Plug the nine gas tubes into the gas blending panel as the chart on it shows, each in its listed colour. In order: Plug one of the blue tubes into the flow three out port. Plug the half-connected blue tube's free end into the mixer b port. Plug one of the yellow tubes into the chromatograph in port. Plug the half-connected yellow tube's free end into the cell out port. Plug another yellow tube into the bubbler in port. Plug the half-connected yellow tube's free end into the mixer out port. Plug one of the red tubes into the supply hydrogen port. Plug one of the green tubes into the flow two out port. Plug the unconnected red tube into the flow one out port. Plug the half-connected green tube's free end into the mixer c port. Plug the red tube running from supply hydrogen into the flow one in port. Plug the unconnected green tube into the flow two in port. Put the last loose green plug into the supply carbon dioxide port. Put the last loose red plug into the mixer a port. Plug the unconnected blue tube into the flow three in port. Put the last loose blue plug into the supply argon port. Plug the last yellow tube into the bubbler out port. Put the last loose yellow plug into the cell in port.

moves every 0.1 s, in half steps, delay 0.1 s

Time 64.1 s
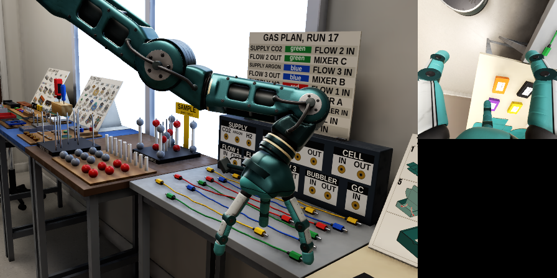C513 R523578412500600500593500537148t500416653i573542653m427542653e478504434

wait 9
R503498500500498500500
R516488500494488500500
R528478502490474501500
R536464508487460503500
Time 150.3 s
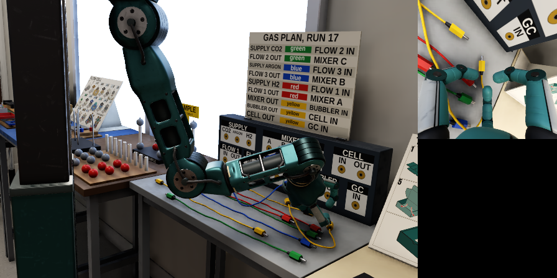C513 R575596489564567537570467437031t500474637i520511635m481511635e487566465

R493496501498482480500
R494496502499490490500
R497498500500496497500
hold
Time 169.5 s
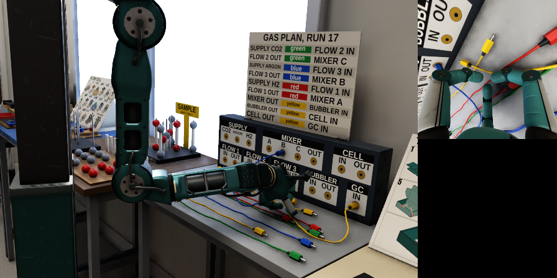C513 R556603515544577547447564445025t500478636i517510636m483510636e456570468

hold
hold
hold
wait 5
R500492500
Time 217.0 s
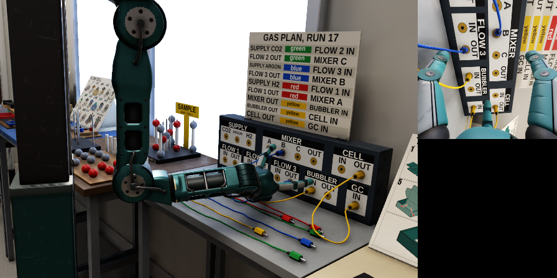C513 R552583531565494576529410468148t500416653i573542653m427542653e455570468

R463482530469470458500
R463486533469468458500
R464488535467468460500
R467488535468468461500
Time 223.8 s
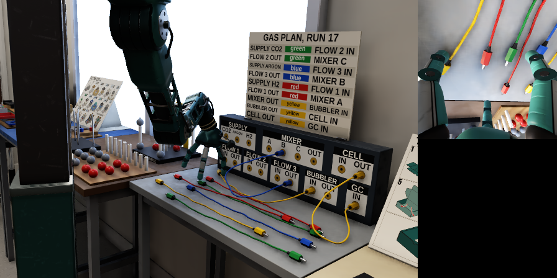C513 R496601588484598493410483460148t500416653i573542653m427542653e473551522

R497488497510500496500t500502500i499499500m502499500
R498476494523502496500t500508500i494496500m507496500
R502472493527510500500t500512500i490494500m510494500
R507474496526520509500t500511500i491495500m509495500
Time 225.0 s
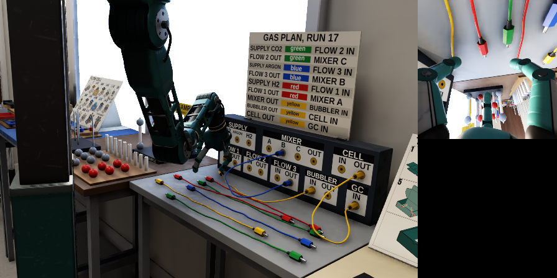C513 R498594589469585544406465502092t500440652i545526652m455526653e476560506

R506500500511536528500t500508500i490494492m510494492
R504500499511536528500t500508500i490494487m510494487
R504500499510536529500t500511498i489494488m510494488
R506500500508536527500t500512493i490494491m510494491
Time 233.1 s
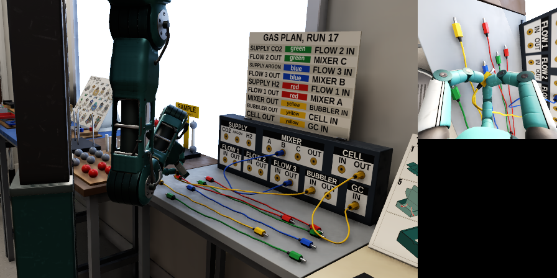C513 R477591548535572560592463490010t500484637i507504633m486508637e454568450

R492500446500504500500
R496500471
R498500491500502500500
Rt500505496i500500501m506495494
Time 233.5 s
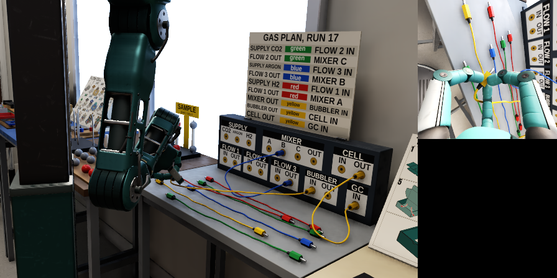C513 R475591538537572559592463486011t500484637i507504634m486508637e452566442

R500500500m507495494
hold
hold
hold
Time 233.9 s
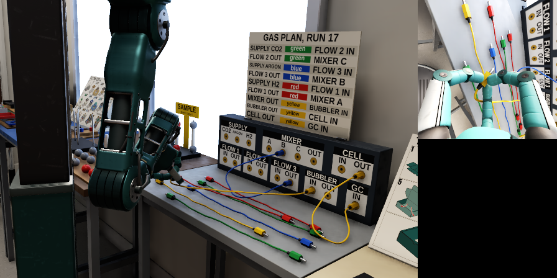C513 R475591538538572559592463486011t500484636i507504634m486508637e452566442

hold
hold
hold
hold
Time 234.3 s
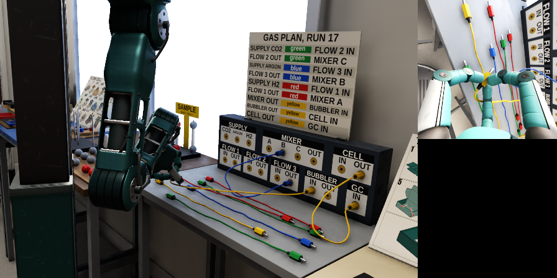C513 R475591538538572559592463486011t500484636i507504634m486508637e452566442

hold
hold
hold
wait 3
Rt500505497i499500500
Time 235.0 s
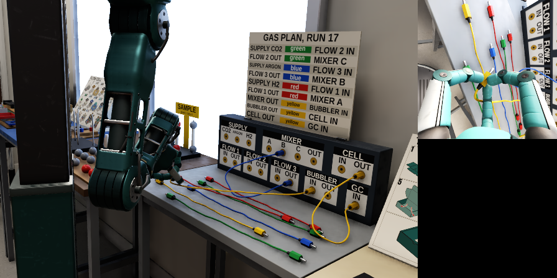C513 R475591538538572559592463486011t500484636i507504634m486508637e452566442

hold
hold
hold
hold
hold
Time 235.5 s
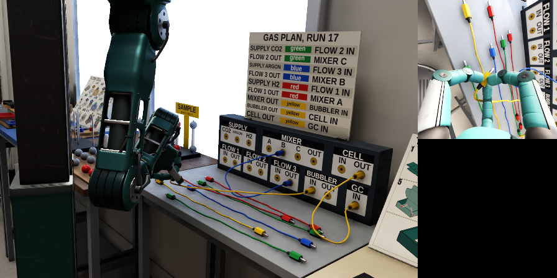C513 R475591538538572559592463486011t500483637i507504634m486508637e452566442

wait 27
Ri499501500m507495495
Ri499501500m507495495
Ri499501500m507495494
Ri499501500m507495494
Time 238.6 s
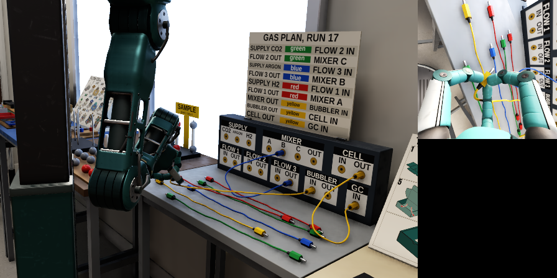C513 R475591538538572559592463486011t500483637i507504634m486508637e452566442

Ri499501500m507495494
Ri499501500m507495494
Ri499501500m507494494
Ri499501500m507494494
Ri499501500m507494494
Ri499501500m507494494
Ri499501500m507494494
Ri499501500m507494494
Ri499501500m507494494
Ri499501500m507494494
Ri499501500m507494494
Ri499501500m507494494
Ri499501500m507494494
R508498503i499501500m507494494
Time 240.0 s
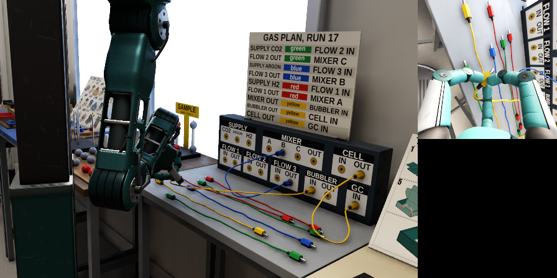C513 R475591538538572559592463486011t500483637i507504634m486508637e452566442

R530492513i499501500m507494494
R555484526500504500500i499501500m507494494
R576478537501510499500i500501500m507494494
R588474539501514499500i500501500m507494494
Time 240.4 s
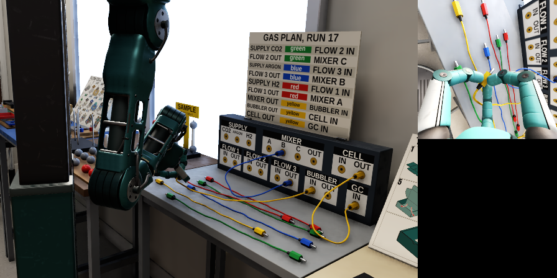C513 R484589541539571558592463484011t500483637i507504634m486508637e452569453

R594470531501516499500i500501500m507494494
R599468519501518499500i499501501m507494494
R599464503503518497500i499501501m507494494
R597462489503518497500i499501501m507494494
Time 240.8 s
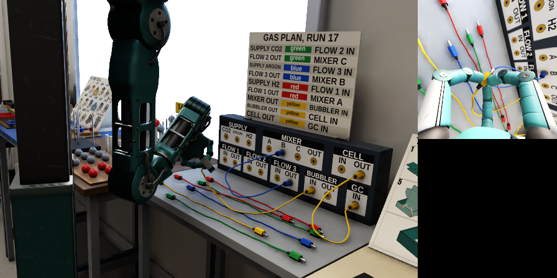C513 R505582547546570554589463473011t500483637i507504633m486508637e460570469

R595460477501518499500i499501500m507494494
R594462470500518497500i499501500m507494494
R594468467500518497500i499501500m507494494
R597474468503518497500i499501500m507494494
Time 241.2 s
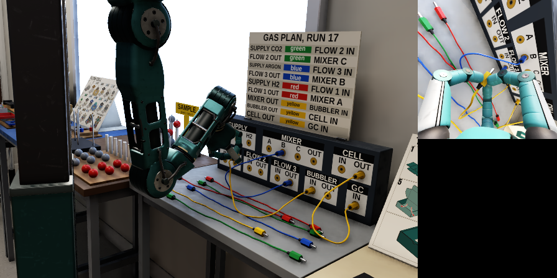C513 R526574541554569549584462461011t500483637i507504634m486508637e471569476

R598482466503518497500i499501500m507494494
R598490466501518499500i499501500m507494494
R600498468501518499500t500506496i498500499m508494493
R599506473502516496500i499501500m507494494
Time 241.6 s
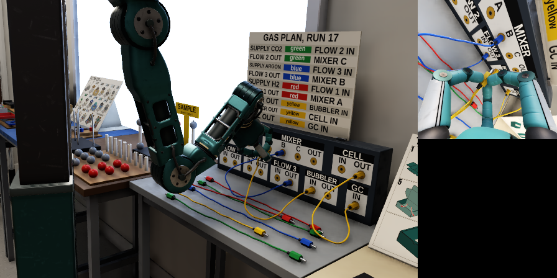C513 R548570534560568543578463450011t500483637i507504634m486508637e482567479

R597516483500514497500i498500499m508494493
R588522494501510499500t500507496i497500499m509493493
R568522504t500507495i497499498m509493492
R544518507i497500499m509493493
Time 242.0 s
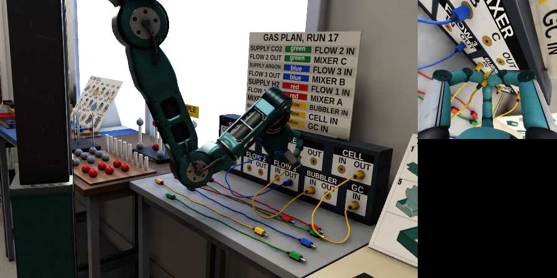C513 R568574531564566538573463443011t500483637i507504633m486508637e491564480

R518510505i498500499m509493492
Rt500506496i500501501m508494494
Rt500505497i502502503m506494495
Ri502502503m506494495
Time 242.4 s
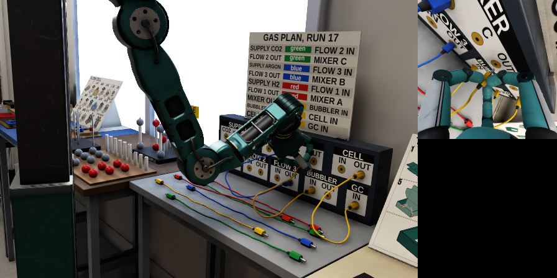C513 R572576531564566538573462443010t500483637i506504632m486508637e493563480

R500500500i502502502m507494494
Ri500501501m507494494
Ri500501500m507494494
R501500501i499501500m507494494
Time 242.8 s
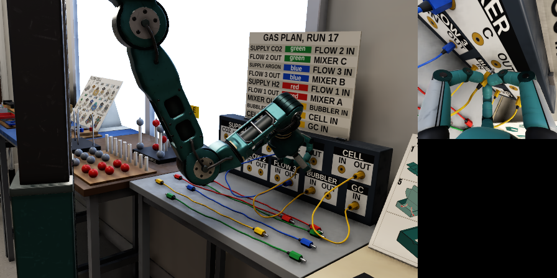C513 R572576531564566538573462443011t500483637i508505634m486508637e493563480

R507500505500496500500i499501500m507494494
R511500509500494500500i499501500m507494494
R511502509i499501500m507494494
R509500508i499501500m507494494
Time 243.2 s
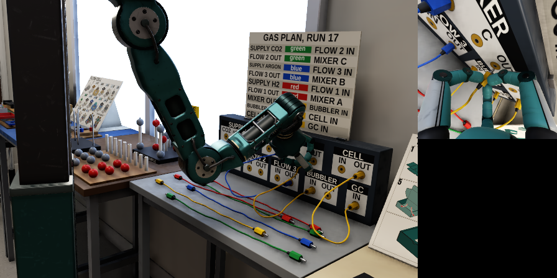C513 R573576533563566540574462445011t500483637i508505634m486508637e495562481

R508500506i499501500m507494494
R507498505500498497500i499501500m507494494
R503496503506496492500i499501500m507494494
R503492503512494484500t500506496i499500500m507494494
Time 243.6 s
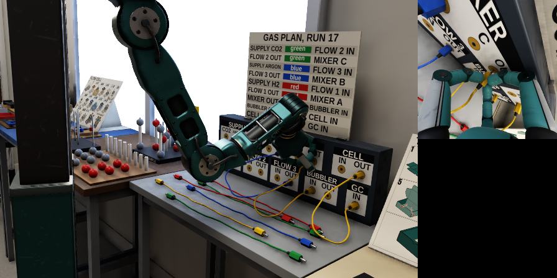C513 R575576534564565541574462445011t500483637i508504634m486508636e495562481

R504492502515494481500i497498498m507494495
R504492502512494484500i498499498m506495495
R505496503508496491500i497498498m507494495
R507498505t500507495i498499498m508494494
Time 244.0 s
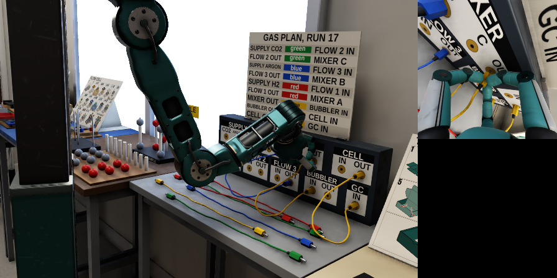C513 R575575534569553549572458445010t500483637i506503632m486508636e491564478

R508498506m508493494
R508498506m508493494
Ri500500501m508493493
Ri500500501m508493494
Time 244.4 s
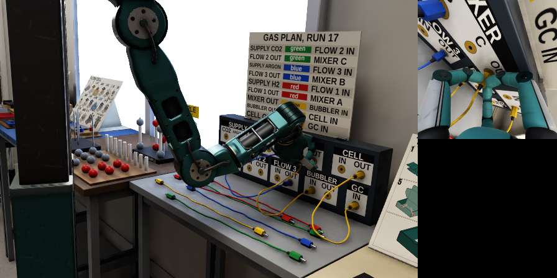C513 R576575535569553550572458445009t500483637i504503631m486508636e491564479

Rm508493494
Rm508493493
Rt500505497m506495496
Rt500501499m501499499
R501498501t500499500i501500500m499500500
Rt500498500i502501500m499501500
R500502500503500497500t500498500m498501500
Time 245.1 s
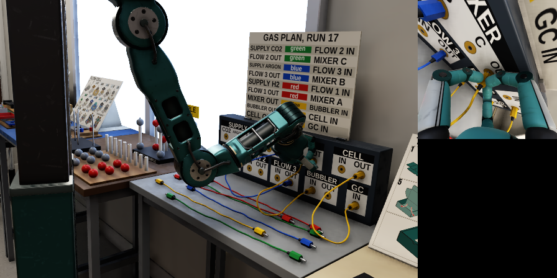C513 R576574535569553550572458445010t500482637i505503632m485509637e491564479

R499504499511498488500t500497500i503502500m497501500
R497506497517496480500t500496500i504502500m496502500
R497506497520496477500m498501500
R497506497520498477500t500499500i505503502
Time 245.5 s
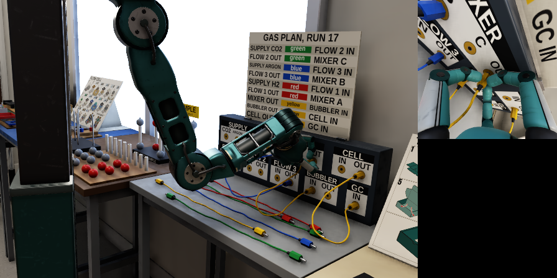C513 R576575535573541555569456442018t500479637i508505632m482510637e485566476

R497506497520498474500t500501500i507504503
R497508497520498474500i507504504
R497508497520498477500
R499504499517498480500t500501500i503502502
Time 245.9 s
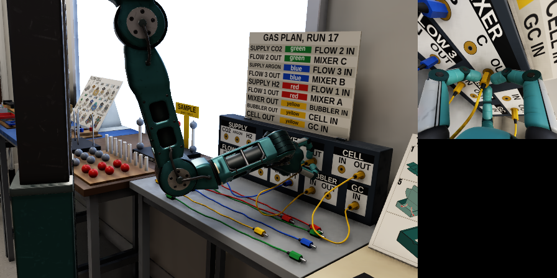C513 R575576535577518561561453436023t500479637i515509635m482510637e478568473

R499502499509498486500
hold
hold
Rt500504500i497498501m504498500
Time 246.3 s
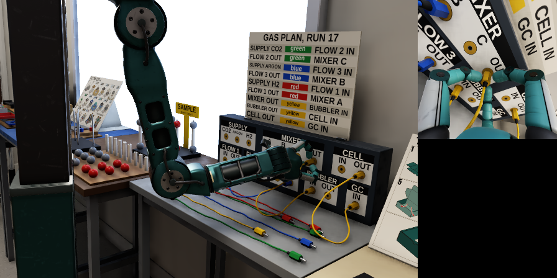C513 R575576534578508563558452434024t500480637i517510636m482510637e476569472

Rt500506500
R500500500i496498500m504497500
Rt500505500i495497500m505497500
Rt500498500i495497500
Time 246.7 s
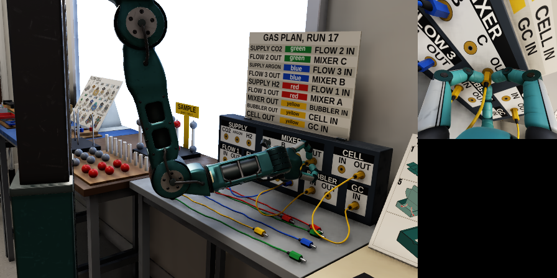C513 R575576534578509563558452434015t500485637i514508637m486508637e476569472

Ri495497500m501500500
Rt500505496i494497495m506496495
Rt500513492i487492488m514492488
Ri487492487m515491487
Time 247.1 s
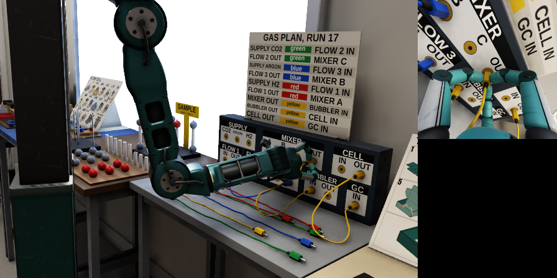C513 R575576534578508563558452434011t500485636i511506637m487507637e476569472

R501502501t500512492i484491485m517491486
R503502503t500513491i483490484m517490485
R507502505i482490483m518490484
R509502508t500515489i480489481m520489482
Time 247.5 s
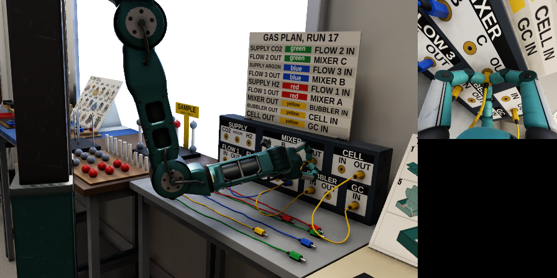C513 R575576534578508563558452434010t500486635i511506636m488507636e477569472

R512502511501500499500t500517487i478487478m522488479
R515502511m523488479
R518502514
R518502514m523488480
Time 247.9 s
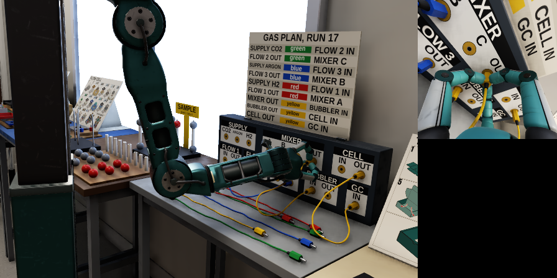C513 R576576535578507563558453434010t500486635i511506636m488507635e478568473

R518502514
R511502509t500512492i484491487m516491488
R507502505t500503499i495497498m505498498
R504502502t500499500i500500501m500500501
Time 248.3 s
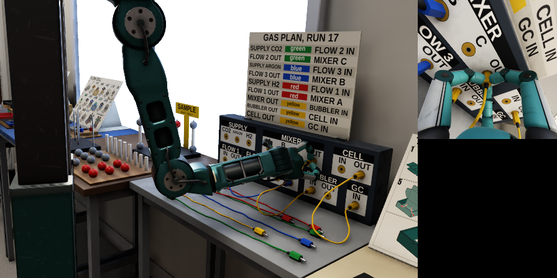C513 R577576536578507563558452434010t500486635i511506636m488507636e478568473

R500502500t500498500i501501500m499501500
R500502500t500498500i502501500m498501500
Rt500498499i502501499m498501499
R499500499t500493500i508504500m494503500
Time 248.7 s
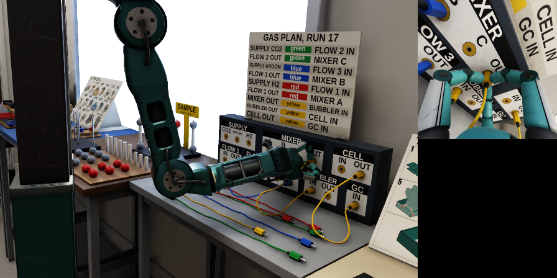C513 R576576536578508563558452434014t500484636i513507636m486508636e478568473

Ri509505499m494503500
Rt500495501i507504500
hold
Ri500500501
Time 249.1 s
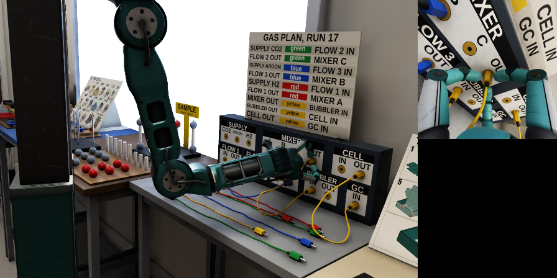C513 R576576535578508563558452434029t500477636i520512636m481511636e477569473

R496498496t500497500i502501500m497502500
R481496485501502499500t500496500i502501500m496502500
R469494474502504496500
R464492471500506494500
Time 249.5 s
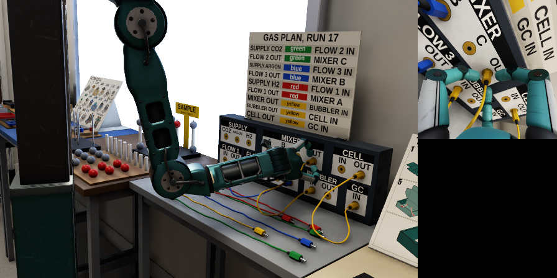C513 R574576533578507562557452433035t500474636i522513636m478513636e473569471

R464486471500506494500
R466480474502504493500
R466472480502504493500
R457462485501502492500
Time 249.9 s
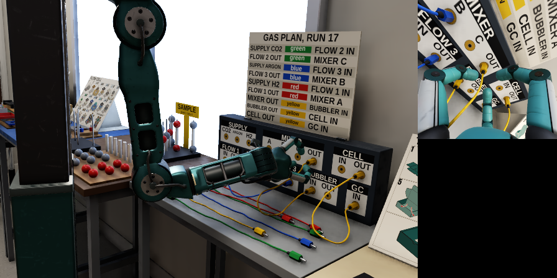C513 R566572527581503559552450431037t500473636i523513636m477513636e463570469

R440458492499496493500
R416460508497490497500
R401466521494484502500
R397472532491480505500
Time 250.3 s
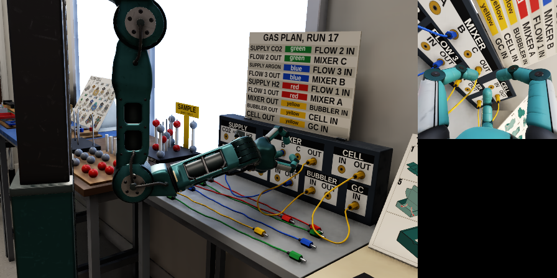C513 R551563527578501562554447434037t500473636i523513636m477513636e451570467

R401478542490476506500
R409486554488472505500
R417490566488468505500
R423494576487464506500
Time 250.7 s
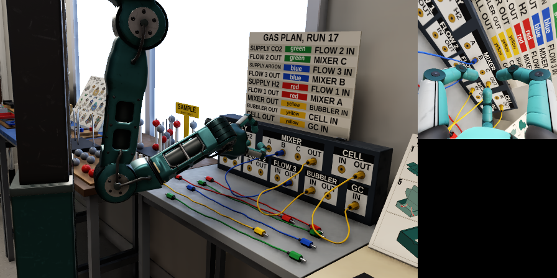C513 R529559538565510575567445450037t500473636i523513636m477513636e447569463

R428498585486462505500
R431500588484462503500
R431506585483464505500
R426518576480468507500
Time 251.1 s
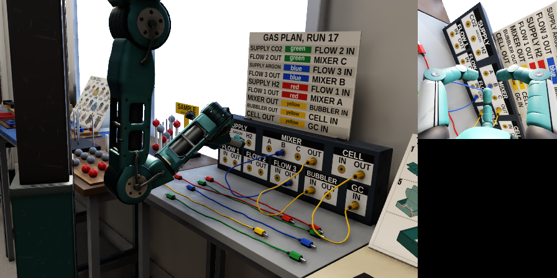C513 R513559556543521588578443475037t500473636i523513636m477513636e458570467

R422532566474470510500
R419548550470472511500
R421562538465474512500
R422570529462478512500
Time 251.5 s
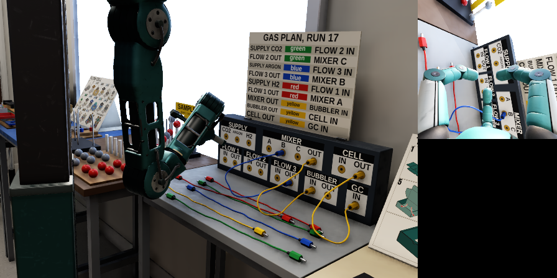C513 R495568569522542588585447503037t500473636i523513636m477513636e464570475

R425572527460478512500
R429576528458480510500
R441574530463482509500
R463564527468488509500
